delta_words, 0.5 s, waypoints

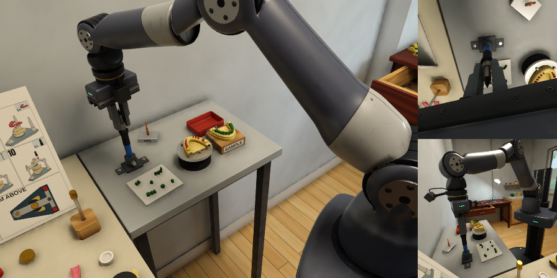R -237 456 680, 0 100 0, 68 0 74, 15. Base. Camera 599, -3 60 80, 100 5 0

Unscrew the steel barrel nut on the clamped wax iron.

R up 2 cw 43 open 15 B500500500
